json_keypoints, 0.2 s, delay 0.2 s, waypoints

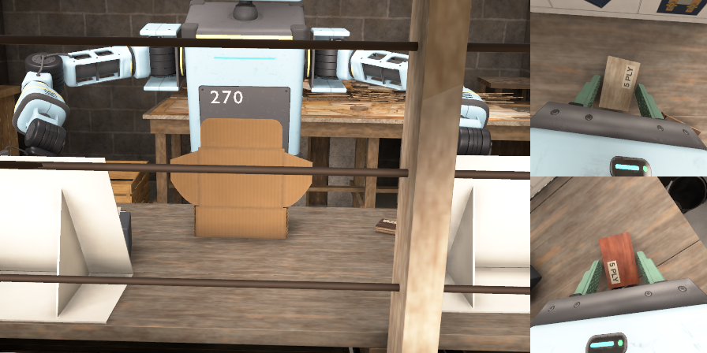R 589 -488 25, 44 -21 -87, -40 -92 1, 63. L 632 497 25, 33 -7 -94, -19 -98 0, 63. Base. Camera 1903 64 491, -97 0 -26, 0 100 1
{"right": {"points": [535.5, -462.9, 129.5, 605.3, -449.6, 24.3, 572.4, -525.5, 25.5]}, "left": {"points": [592.3, 504.9, 137.9, 623.8, 456.0, 25.0, 639.5, 537.5, 24.6]}, "base": [0.0, 0.0, 0.000]}

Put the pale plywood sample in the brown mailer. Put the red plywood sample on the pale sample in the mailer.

{"right": {"points": [534.9, -462.6, 122.7, 605.2, -449.3, 17.8, 572.6, -525.4, 19.0]}, "left": {"points": [592.3, 504.8, 131.1, 624.2, 456.3, 18.2, 639.1, 538.0, 17.9]}, "base": [-0.1, -0.3, 0.000]}
